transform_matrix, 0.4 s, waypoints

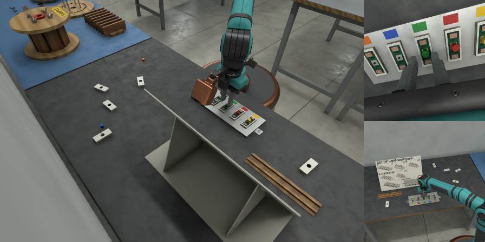R 509 430 51, 0 0 -100, -15 99 0, 24. Base. Camera 987 883 636, -35 -57 -74, -84 54 -1
matrix: -0.989 -0.145 -0.001 0.509 -0.145 0.989 0.003 0.430 0.000 0.003 -1.000 0.051; gripper: 0.024
base: 0.000 0.000 0.000

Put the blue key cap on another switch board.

matrix: -0.979 0.204 0.001 0.641 0.204 0.979 0.001 0.347 -0.001 0.001 -1.000 0.085; gripper: 0.028
